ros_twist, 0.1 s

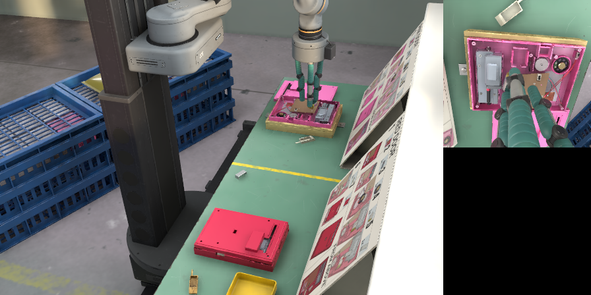R 455 60 837, 0 0 -100, -67 -74 -1, 30. Base. Camera 783 -1323 1650, -34 75 -57, 93 36 -7

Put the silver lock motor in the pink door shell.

twist: {linear: {x: -0.038, y: -0.077, z: -0.032}, angular: {x: 0.01, y: 0.02, z: 0.60}}
gripper: {position: 0.025}
cmd_vel: {linear: {x: 0.000, y: 0.000}, angular: {z: 0.00}}
